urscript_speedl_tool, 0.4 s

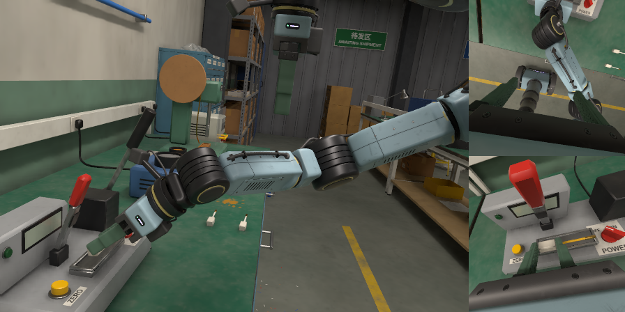R -191 295 596, -76 64 7, 10 1 99, 34. L 77 36 591, 0 100 0, 11 0 99, 110. Camera 408, 2 21 98, 99 -10 0

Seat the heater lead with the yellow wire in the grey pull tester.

speedl(in_tool([0.000, 0.002, 0.013, 0.00, 0.11, -0.01]), a=5) # right
rq_move(252) # right
speedl(in_tool([0.000, 0.000, 0.000, 0.00, 0.00, 0.00]), a=5) # left
rq_move(0) # left
